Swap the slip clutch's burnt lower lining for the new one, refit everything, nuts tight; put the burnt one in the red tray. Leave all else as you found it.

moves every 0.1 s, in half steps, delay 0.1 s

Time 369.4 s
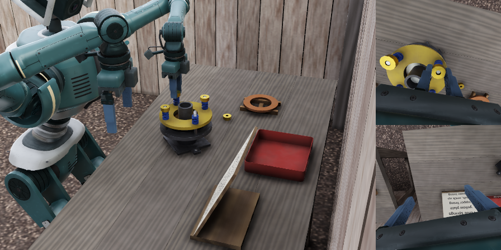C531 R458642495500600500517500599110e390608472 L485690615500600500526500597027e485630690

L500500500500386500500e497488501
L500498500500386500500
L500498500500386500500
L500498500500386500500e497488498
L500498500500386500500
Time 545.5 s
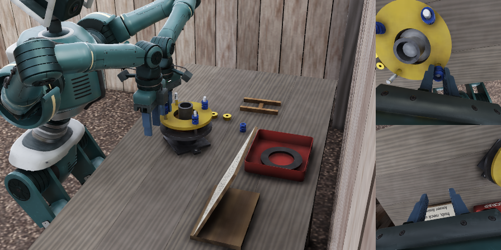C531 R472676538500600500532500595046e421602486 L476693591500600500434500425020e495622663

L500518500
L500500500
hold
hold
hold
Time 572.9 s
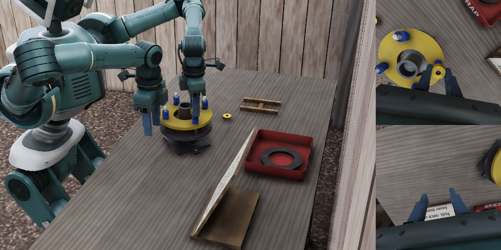C531 R472676538500600500532500595046e421603486 L500690583500600500506500400027e497625658

L500500500500614500500e504512501
L500500500500614500500
L500500500500614500500
L500500500500616500500
L500500500500614500500
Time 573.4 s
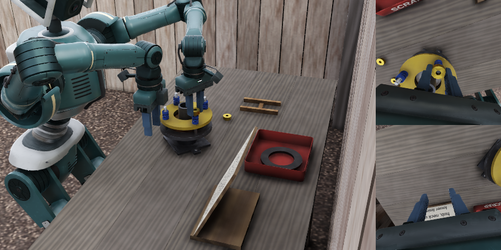C531 R472676538500600500532500595046e421602486 L500690583500600500417500445027e498629659

L500500500500614500500e502508501
L500500500500614500500
L500500500500616500500
L500500500500616500500
L500500500500614500500
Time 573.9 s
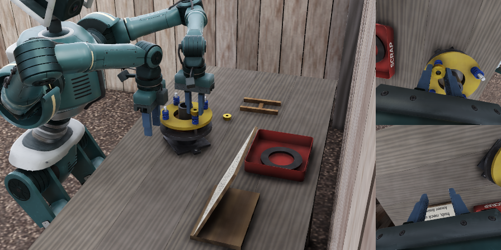C531 R472676538500600500532500595046e421602486 L500690583500600500411500546027e499633659

L500500500500614500500e501506498
L500500500500614500500
L500500500500616500500
L500500500500614500500
L500500500500614500500
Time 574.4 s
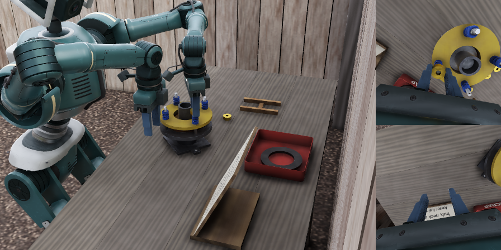C531 R472676538500600500532500595046e421602486 L500690583499600500497500600027e499636659

L500500500500614500500e501506498
L500500500500614500500
L500500500500616500500
L500500500500608500500
L500500500500568500500
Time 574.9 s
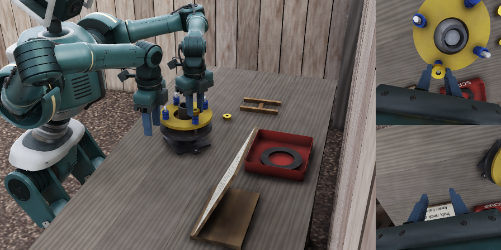C531 R472676538500600500532500595046e421603486 L500690583499600500585500552027e500639659

hold
hold
hold
L500500500500500500514
hold
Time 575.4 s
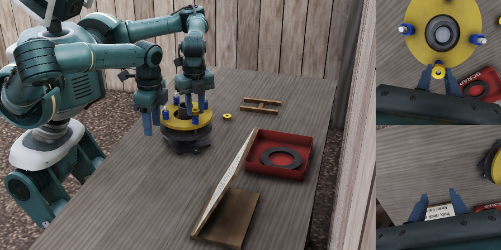C531 R472676538500600500532500595046e421603486 L500690583500600500594500535028e500640659

hold
hold
L500500500500474500500
L500500500500430500500e498486503
L500500500500398500500
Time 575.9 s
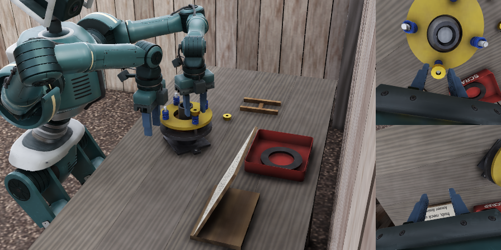C531 R472676538500600500532500595046e421603486 L500690583499600500588500548041e500640659

L500498500500388500500
L500500500500386500500
L500500500500386500500
L498500499500386500500
L500500500500386500500e497484501
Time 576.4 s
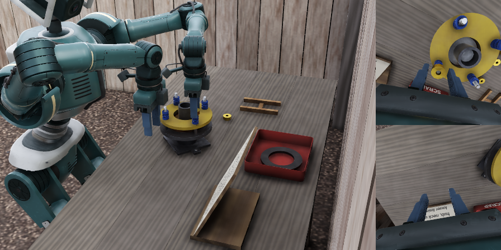C531 R472676538500600500532500595046e421603486 L500690583499600500504500600041e500637659

L500500500498386499500
L500500500498386499500
L500500500500386500500
L500500500500386500500e497484498
L500500500500386500500
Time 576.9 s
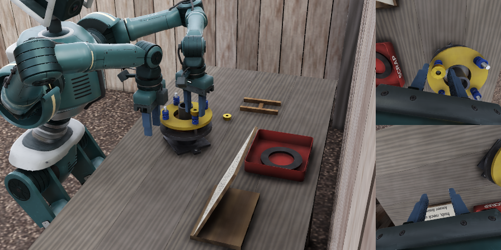C531 R472676538500600500532500595046e421602486 L500690583500600500415500553041e499634659

L500500500500384500500
L500500500500384500500
L500500500500386500500
L500498500498386499500e496482499
L500500500500384500500
